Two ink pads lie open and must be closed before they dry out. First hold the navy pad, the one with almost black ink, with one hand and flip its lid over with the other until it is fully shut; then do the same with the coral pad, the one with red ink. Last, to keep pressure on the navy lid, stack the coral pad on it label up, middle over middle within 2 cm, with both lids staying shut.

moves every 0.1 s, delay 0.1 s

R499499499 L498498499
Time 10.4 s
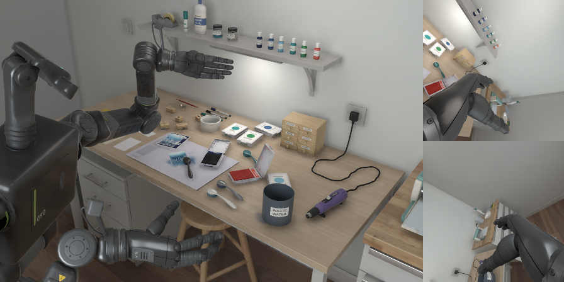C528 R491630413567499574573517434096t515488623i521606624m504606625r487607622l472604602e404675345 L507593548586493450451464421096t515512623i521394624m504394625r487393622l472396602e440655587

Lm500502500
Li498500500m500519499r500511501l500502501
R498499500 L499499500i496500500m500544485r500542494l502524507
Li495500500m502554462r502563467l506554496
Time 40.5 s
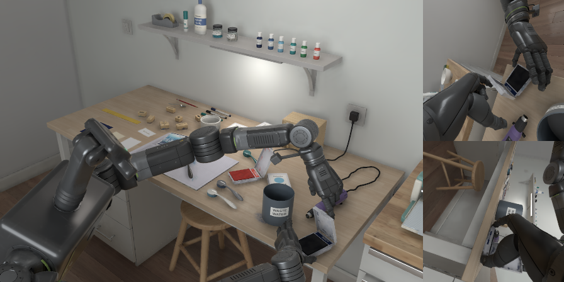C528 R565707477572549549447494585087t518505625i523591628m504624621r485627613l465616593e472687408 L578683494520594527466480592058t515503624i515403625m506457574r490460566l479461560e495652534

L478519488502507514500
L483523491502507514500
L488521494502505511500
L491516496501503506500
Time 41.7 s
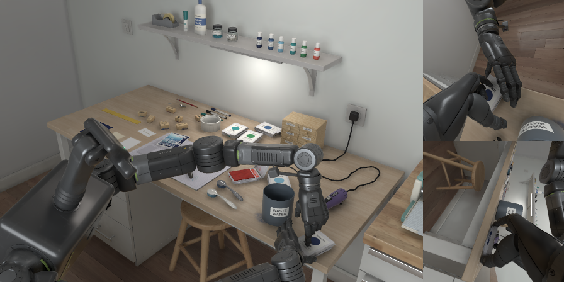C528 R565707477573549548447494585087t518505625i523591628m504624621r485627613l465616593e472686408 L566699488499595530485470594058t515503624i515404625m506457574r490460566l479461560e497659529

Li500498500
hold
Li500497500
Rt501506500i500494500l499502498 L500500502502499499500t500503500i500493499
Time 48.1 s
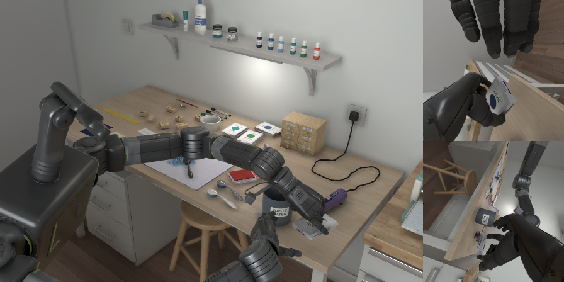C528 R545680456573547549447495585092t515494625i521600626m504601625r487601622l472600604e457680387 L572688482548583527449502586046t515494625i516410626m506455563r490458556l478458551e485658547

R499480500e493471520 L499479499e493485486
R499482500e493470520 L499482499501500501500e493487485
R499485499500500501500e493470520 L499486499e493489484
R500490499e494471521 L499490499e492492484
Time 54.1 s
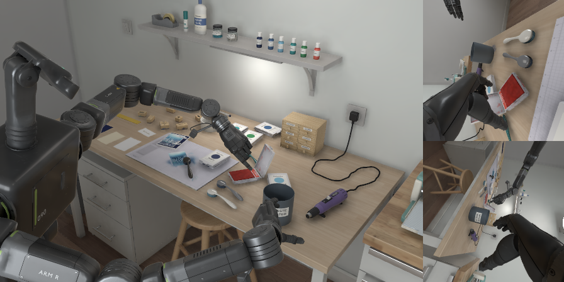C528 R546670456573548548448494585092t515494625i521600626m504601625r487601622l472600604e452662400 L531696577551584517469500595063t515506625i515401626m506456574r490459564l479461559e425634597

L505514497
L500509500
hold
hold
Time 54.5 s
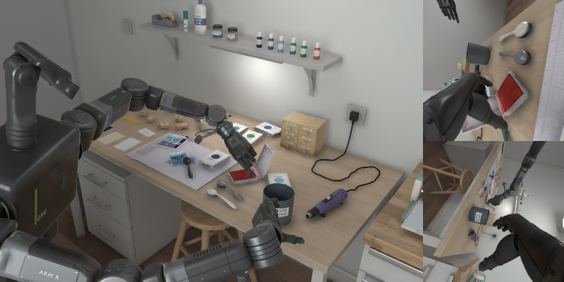C528 R546670456573548548448494585092t515494625i521600626m504601625r487601622l472600604e452662400 L533701575553584515473500596063t515506625i515401626m506456574r490459566l479461560e430637595

hold
L499505499
L499512499
L499515499
L500512500
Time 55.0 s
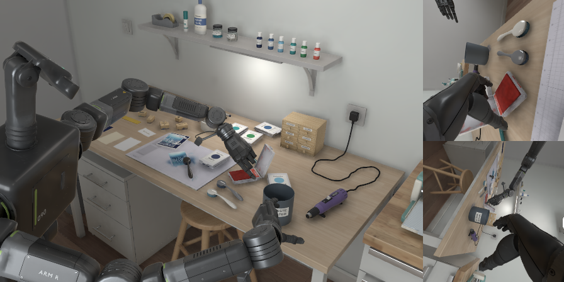C528 R546670456573548548448494585092t515494625i521600626m504601625r487601622l472600604e452662400 L533704575552584514473500596063t515506625i515401626m506456574r490459566l479461560e431637595

L499507500
L499504499
L499501499
hold
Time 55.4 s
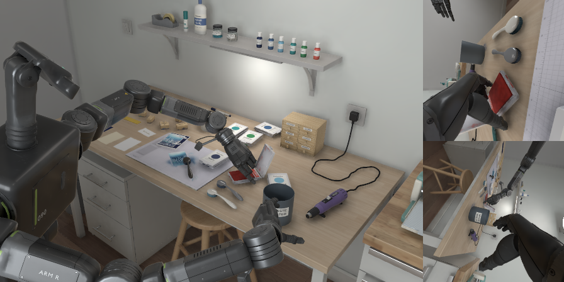C528 R546670456573548548448494585092t515494625i521600626m504601625r487601622l472600604e452662400 L533708575552584514473500596063t515506625i515401626m506456574r490459566l479461560e432638594

hold
L499500499t500496501i500503501
Lt500489502i500510502m500500497r500500497l500500498
L499500499t501482503i501517503l501500497
Li501516502m500500497r500500497
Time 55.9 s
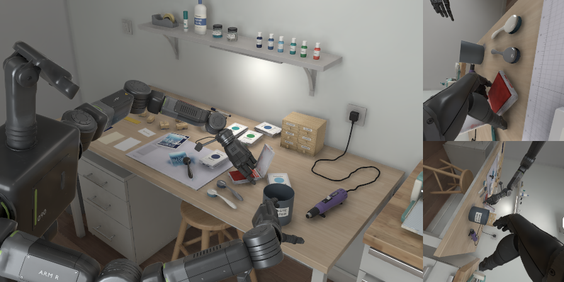C528 R546670456573548548448494585092t515494625i521600626m504601625r487601622l472600604e452662400 L533708575553584515473500596060t514504625i515403626m506456573r490459565l479461559e432639594

L499501500t502489501i501511501m500500497r500500497l501499497
Lt502493501i501507501m500500497r500500497
Lt502491500i501509501m500500497r500500497l500500498
L499499500t502483500i501518501m500500497r500500497l500500498
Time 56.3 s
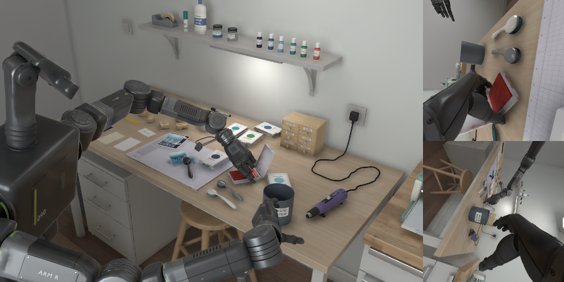C528 R546670456573548548448494585092t515494625i521600626m504601625r487601622l472600604e452662400 L533708575553584515473500596049t513496627i515409627m506456569r490459560l479460555e432639594

L499497500t502481500i501519501m500500497l500500498
Lt502480500i501520501m500500497r500499498l500499498
L499497499m500500497
Li502520500m500499498r500499498l500499499
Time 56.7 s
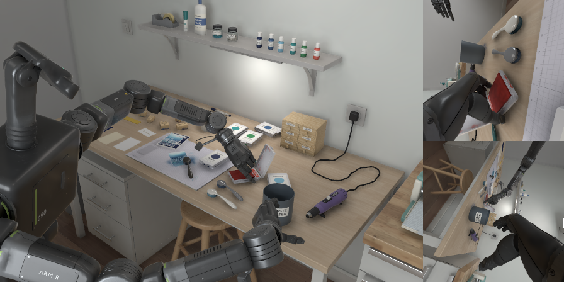C528 R546670456573548548448494585092t515494625i521600626m504601625r487601622l472600604e452662400 L533708575552584515473500596047t514495626i514410628m506456565r490459558l479460553e432638594

Lr499499499l500499499
hold
hold
L498487498t501480499r500499499
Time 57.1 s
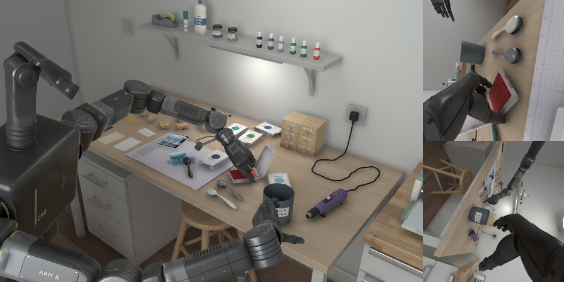C528 R546670456573548548448494585092t515494625i521600626m504601625r487601622l472600604e452662400 L533708575553584515473500596048t514496626i516410627m506455563r490458557l478459551e432638594

L498475496
L500462488
L501458481
L502470484t500479499i500520499
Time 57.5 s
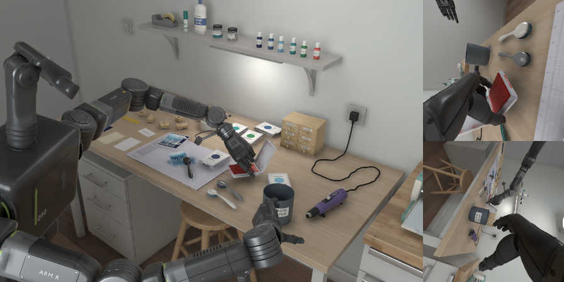C528 R546670456573548548448494585092t515494625i521600626m504601625r487601622l472600604e452662400 L534697572553584515473500596048t515496626i516411627m506455563r490457556l478459551e429636595

L500488493
hold
hold
L500490490500499500500
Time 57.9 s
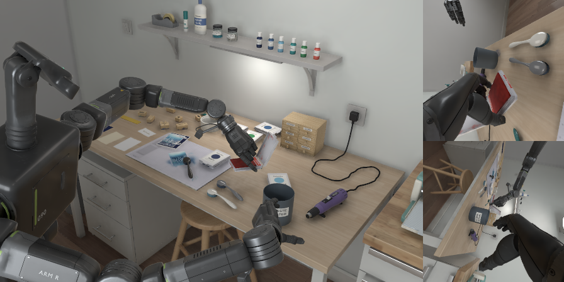C528 R546670456573548548448494585092t515494625i521600626m504601625r487601622l472600604e452662400 L534692569552584515473500596048t514496626i515411627m506455563r490457556l478459551e429636595

L500482478500498500500
L501474466500498500500
L502470461500497500500
L506468457500497500500
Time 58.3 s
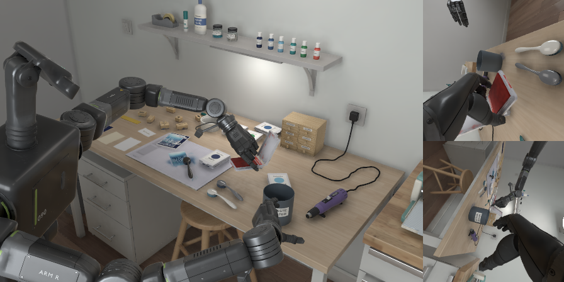C528 R546670456573548548448494585092t515494625i521600626m504601625r487601622l472600604e452662400 L535685560552584516471500596048t514496626i515411627m506455563r490457556l478459551e431635595

L509470456500497500500
L513474456500496500500
L516477456500496500500e532501484
L520481456500496500500e536498480
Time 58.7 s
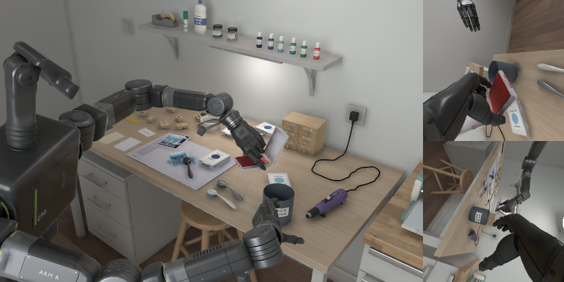C528 R546670456573548548448494585092t515494625i521600626m504601625r487601622l472600604e452662400 L538675544551584519466500594048t514496626i515411627m506455563r490457556l478459551e438636591

L523482456500496499500
L525485457500496499500
L526486458500496500500
L527486457499496500500
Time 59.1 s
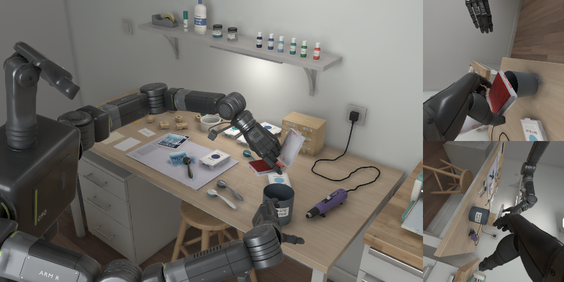C528 R546670456573548548448494585092t515494625i521600626m504601625r487601622l472600604e452662400 L550667524550584522460500592048t514496626i515411627m506455563r490457556l478459551e457636579

L527487458500496499500
L527487458500496499500
L527487458500497499500e531492458
L526487458500497499500e528490456
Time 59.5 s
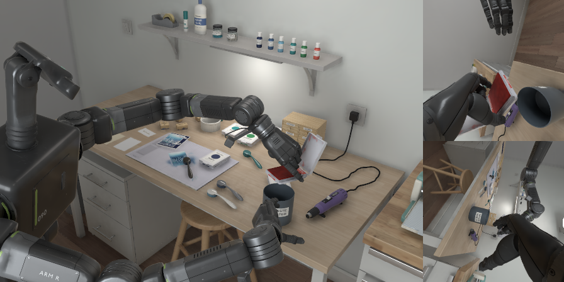C528 R546670456573548548448494585092t515494625i521600626m504601625r487601622l472600604e452662400 L560663509548584524456500590048t514496626i515411627m506455563r490457556l478459551e468635567

L526486458500496499500
L524488461500496500500
L520489467500497500500
L515491475500498499500
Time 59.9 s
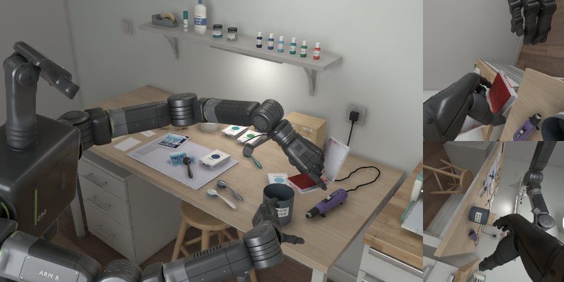C528 R546670456573548548448494585092t515494625i521600626m504601625r487601622l472600604e452662400 L571659492547584526451500587048t514496626i515411627m506455563r490457556l478459551e478630548

L510493483
L504496492
L500497497
hold
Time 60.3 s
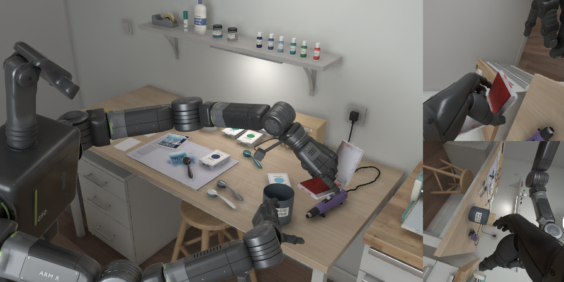C528 R546670456573548548448494585092t515494625i521600626m504601625r487601622l472600604e452662400 L576656484547584527449500586048t514496626i515411627m506455563r490457556l478459551e482629537

hold
R498499499 L499499499
R499505499e502506503 L499505499501499500500e504511495
R499514499500500501500e504519504 L500514498e507527496
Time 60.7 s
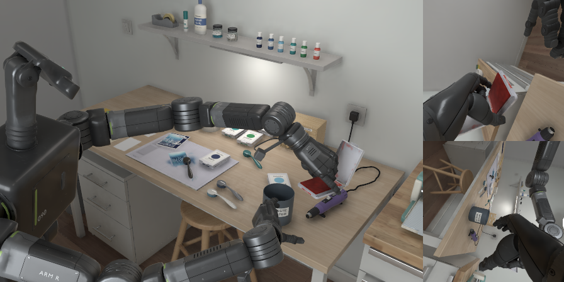C528 R546670456573548548448494585092t515494625i521600626m504601625r487601622l472600604e452662400 L577656484547584527449500586048t514496626i515411627m506455563r490457556l478459551e482629537

R500524500e506533503 L500525498500500501500e510541497
R500528499e506539501 L501530499500500501500e510547499
R500527499500500500500e505539500 L500528500e510545500
R498523500e506537499 L498523499500500500500e509541500
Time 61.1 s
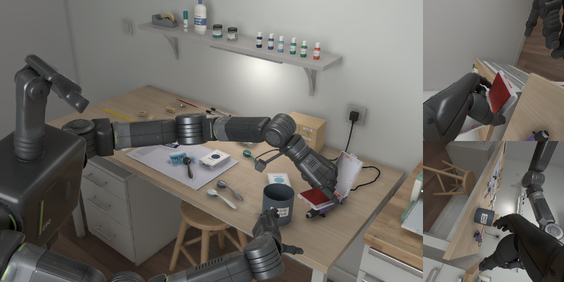C528 R546680456572550548448493585092t515494625i521600626m504601625r487601622l472600604e453675401 L577667484545585528449499586048t514496626i515411627m506455563r490457556l478459551e485644537

R498520500e507535498 L498519500e510537500
R499519499e507534497 L498518500e510535499
R499518499e508534497 L499518500e510534499
R498518499e508534496 L499518499e511535498
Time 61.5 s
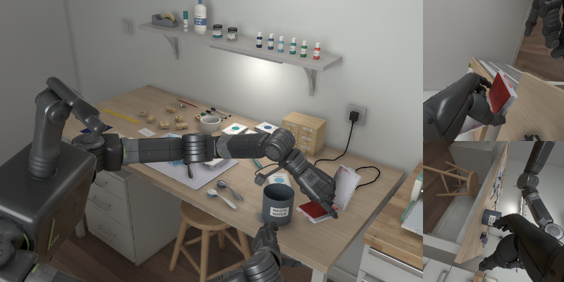C528 R546690456572550548448493585092t515494625i521600626m504601625r487601622l472600604e455690400 L577677484545585528449499586048t514496626i515411627m506455563r490457556l478459551e488660538

R498516499e509533496 L498516499e511535498
R498516500e509533496 L497514499e511536497
R498512500e510531495 L498510500500500499500e512534496
R497506500500500499500e513529494 L497504500e513532495
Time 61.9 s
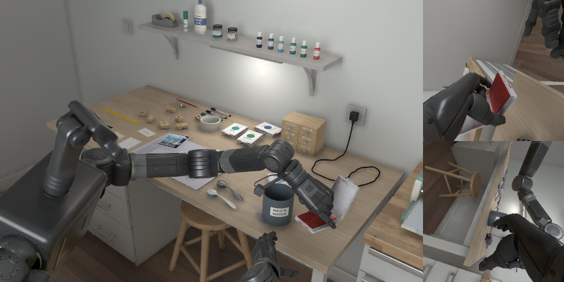C528 R546698456572550548448493585092t515494625i521600626m504601625r487601622l472600604e458705398 L577685484545585528449499586048t514496626i515411627m506455563r490457556l478459551e492675539

R497497500500500498500e509516495 L497497500500500499500e509520494
L497493499
hold
hold
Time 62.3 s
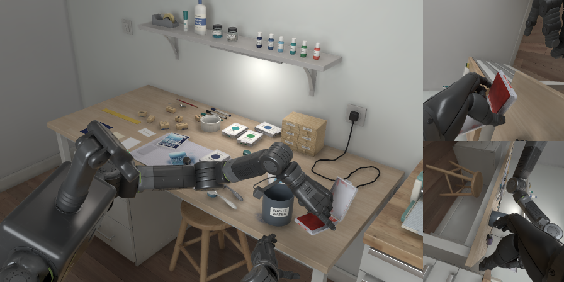C528 R546699456573548548448494585092t515494625i521600626m504601625r487601622l472600604e462713396 L577685484547584527449500586048t514496626i515411627m506455563r490457556l478459551e496683537

R500504499 L500504499t500478499i502520500
hold
Le500494504
Le499485510
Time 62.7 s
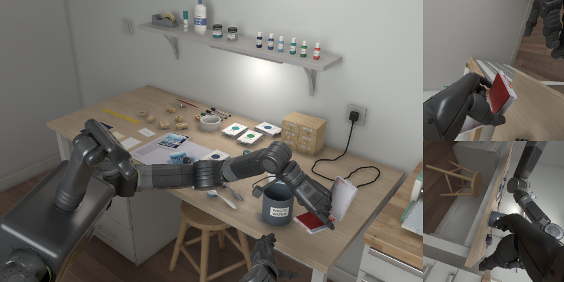C528 R546699456573549548448494585092t515494625i521600626m504601625r487601622l472600604e462713396 L576685484546584528449500586048t513495626i516411627m506455563r490457556l478459551e496683537

Le497480513
Le497478513
Le497478511
Le497479509
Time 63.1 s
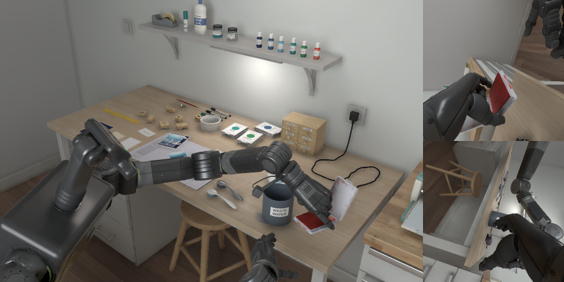C528 R546699456573548548448494585092t515494625i521600626m504601625r487601622l472600604e462713396 L576685484547584528449500586047t513495626i516411627m506455563r490457556l478459551e495676543

Le496478507
Le496479506
Lt502478500e497478504
Le497479503
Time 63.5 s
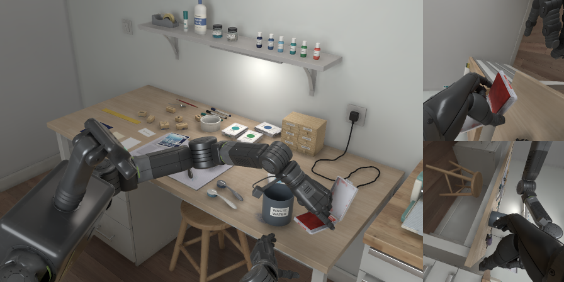C528 R546699456573548548448494585092t515494625i521600626m504601625r487601622l472600604e461712396 L576685484546584528449500586047t513495626i516411627m506455563r490457556l478459551e493666547

Le496478502
Le496480500
hold
hold
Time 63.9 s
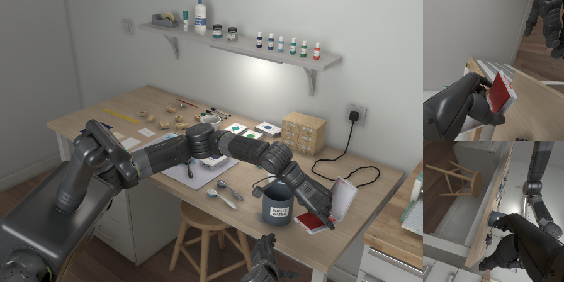C528 R546699456573548548448494585092t515494625i521600626m504601625r487601622l472600604e462713396 L576686484546584528449500586047t514495626i516411627m506455563r490457556l478459551e491657548

hold
Lt503478499i500520500
hold
L498503499
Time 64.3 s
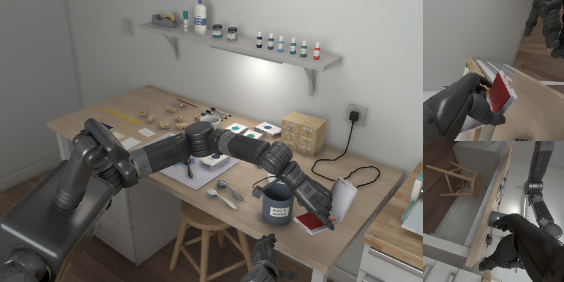C528 R546700456573549548448494585092t515494625i521600626m504601625r487601622l472600604e461713396 L577686484546584528449500586047t514495626i516410627m506455563r490457556l478459551e491656548

L498515500t501479499i501522500
L499529500501500499500
R499499500 L499540500
L499539500e502515501
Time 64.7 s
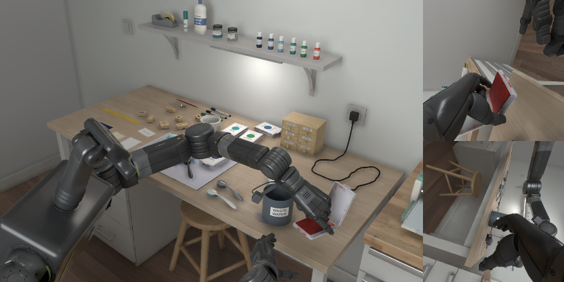C528 R546699456573548548448494585092t515494625i521600626m504601625r487601622l472600604e461713396 L576692484547584528449500586047t515495626i515410627m506455563r490457556l478459551e491659549

L499529499
L498517499
L498511499t500478499
L499506500
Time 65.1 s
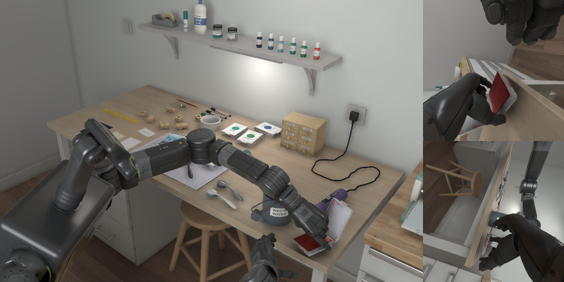C528 R546699456573548548448494585092t515494625i521600626m504601625r487601622l472600604e461713396 L576705484547584528449500586047t515495626i515410627m506455563r490457556l478459551e491664551

R499499499 L499502500
hold
hold
Lt500483500i501517500
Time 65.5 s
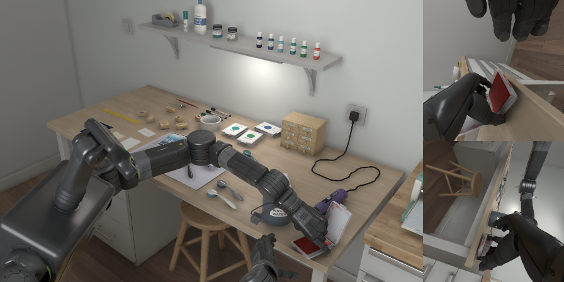C528 R546699456573548548448494585092t515494625i521600626m504601625r487601622l472600604e461713396 L576708484547584528449500586047t515495626i515410627m506455563r490457556l478459551e491665551

L499499499t500493500i500507500
L499499499501500499500t500501500i500499500
L499497499t500501500
L499487500t500501501i500498501
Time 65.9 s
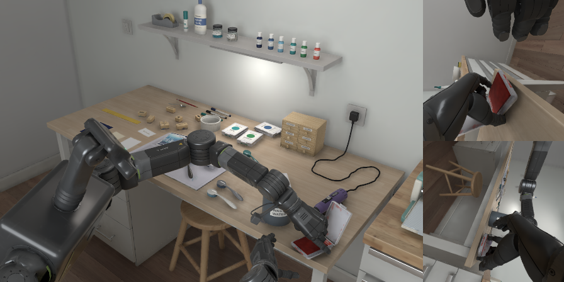C528 R546699456573548548448494585092t515494625i521600626m504601625r487601622l472600604e461713396 L576708484548583529449500586050t515497626i515408627m506455563r490457556l478459551e491665551

L500474501500499500500t500501500
L502461503501497502500
R499498501 L503454505503496503500t500504499i500498499m500501504r500500503l500501502
R504499506e505494501 L504450507504495504500t500506499i500495499m500501507r500501504l501502505e504475483
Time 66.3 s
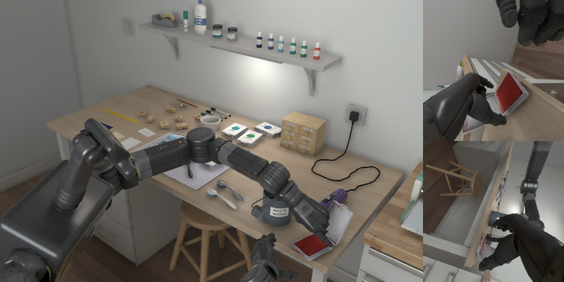C528 R546699456573548548448494585092t515494625i521600626m504601625r487601622l472600604e461713396 L577699485546583530447498585052t515498626i516407627m506455563r490457556l478459551e491662550

R509498513e508487500 L503452509505494504500t500507499i500494499m500501507r500502507l500501504e503474480
R514498520e511480502 L505453512505493504500m500500506e503475477
R517497525e513475505 L508455516506492505500i500498499m500500504r500499503l500500502
R518498527500501500500e513473509 L514466524507491506500t500502500r500500502
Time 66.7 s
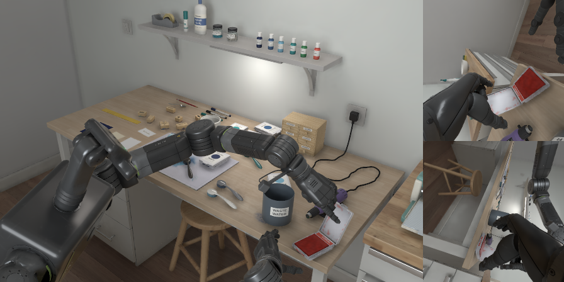C528 R549699461573549548448494585092t515494625i521600626m504601625r487601622l472600604e464708396 L579679489539584539441490580061t515505625i516402626m506457571r490459563l478460556e492651543

R519499525e512472513 L520480532507491506500r500500502
R518502521e510474515 L522495537507491505500m500500501l500500502
R515506516e508478516 L521508536506492504500r500501501
R511507510e505484514 L515520527504494503500r500501501
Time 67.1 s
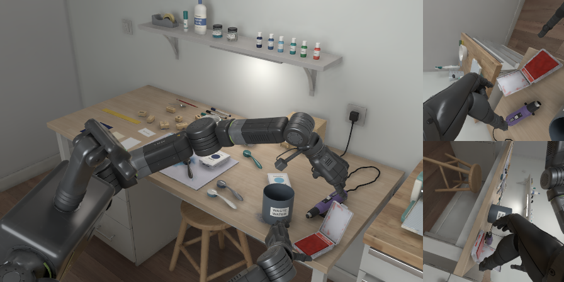C528 R558700472573549548448494585092t515494625i521600626m504601625r487601622l472600604e469697401 L587670502525582551433477570062t515507625i516404627m506457574r490459565l478460558e494645530

R507506506e503489511 L509527517503497501500l501500501
R502503503e501494507 L504525510502498500500
L501517506l501501501
R498497499 L499507502
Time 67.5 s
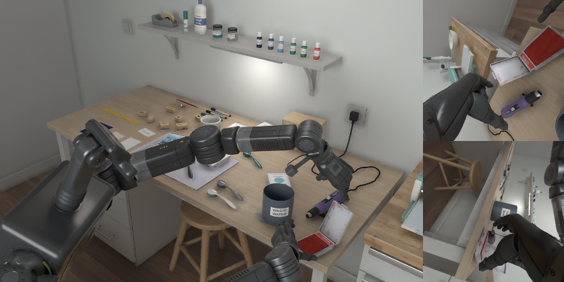C528 R562703475573549548448494585092t515494625i521600626m504601625r487601622l472600604e471692404 L592681511519581556429472565062t515507625i516404627m506457574r490460566l479460559e496650528

L498502500
hold
hold
hold
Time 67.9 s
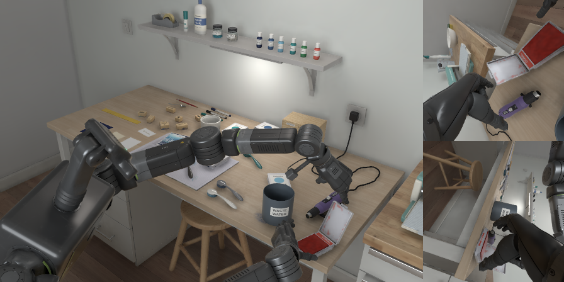C528 R562703475573549548448494585092t515494625i521600626m504601625r487601622l472600604e471692405 L592683512520581556429472565062t515507625i516404627m506457574r490460566l479461560e496651528

hold
hold
R497498499 L497499500
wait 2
L498498499
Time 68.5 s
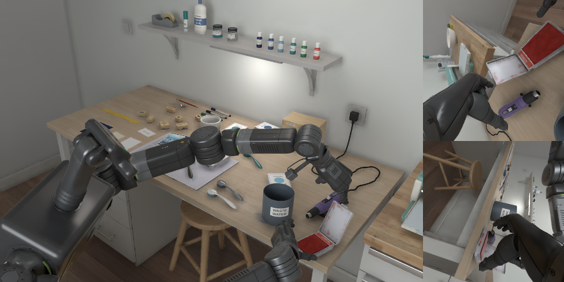C528 R562703475573549548448494585092t515494625i521600626m504601625r487601622l472600604e471692404 L592683512519581556429472565062t515507625i516404627m506457574r490460566l479461560e496651529

hold
R501501501 Lt500496500i499499499
R507505503501501500500
R508508503e503486513 Li500498499
R503509501e502491507 Li500496498
R499506499e501497502
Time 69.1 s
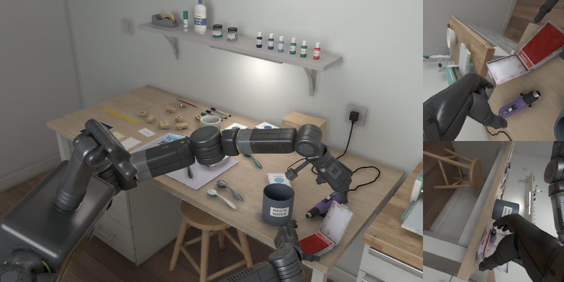C528 R564705476573549548449493586092t515494625i521600626m504601625r487601622l472600604e471690408 L592683512520581556429472565056t515503625i515407627m506457574r490460566l479461560e496651529

R497503499e500498502 Li500494498
R498501499e500497502 Lt500496500i500496499l500500499
Lt500501500i500493498l500500499
Lt500501500i500497499l500499500
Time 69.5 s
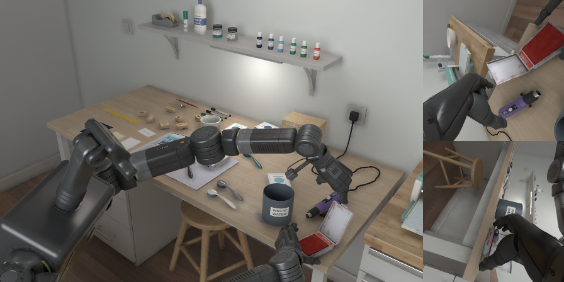C528 R565707476574548547449493586092t515494625i521600626m504601625r487601622l472600604e472689407 L592683512520581556429472565054t515501625i515406627m506457574r490460566l479461559e496651529

Ll500500501
Li500497499
Rt500501499i500502499m500506499r500503500l500503498 Li500496498
Rt501503500i501493501m500507499r499507498l498504498 Li500496498
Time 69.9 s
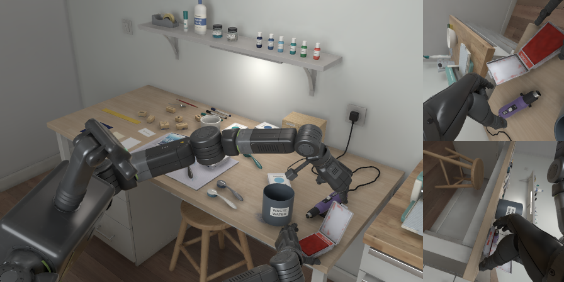C528 R565708476574548547449493586092t515494625i521600626m504601625r487601622l472600604e472689407 L592683512520581556429472565056t515503625i515407627m506457574r490460566l479461560e496651529

Rt501506501i502493502m500507499r499507498l497503499 Lt500499500i500493498
Rt501509501i502493502m500507499r499507498l497502499 Lt500492501i500499500m500500498r500499498l500500498
Rt501508500i500493501m500507498r500507498l498502499 Lt500486501i500507501m500500497r500500497l501500497
Rt501506500i500493501m500507498r500507497 Lt500485501i500510501m500500497r500500497
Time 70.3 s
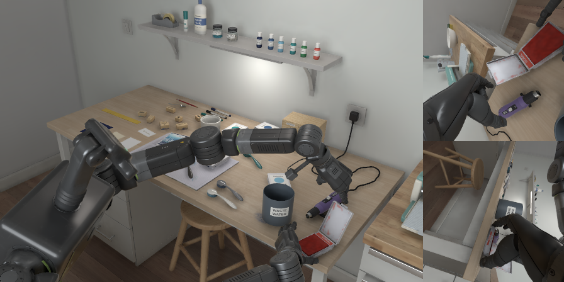C528 R565708476574548547449493586085t516502625i523593627m504611624r486610619l469604603e472689407 L592683512520581556429472565052t515498625i515407627m506456573r490460565l479461559e496651529

Rt501508500i499493501m500505499r500507497 Lt500508499i500491498m500500502r500500502l500500501
Rt502511500i499493501r499507497l499502499 Lt500512499i500489498
Rt502511500m500502500r499505498l500502499 Lt500512499i500493498r500500502
Ri500492501m500502500r499504498 Li500499499
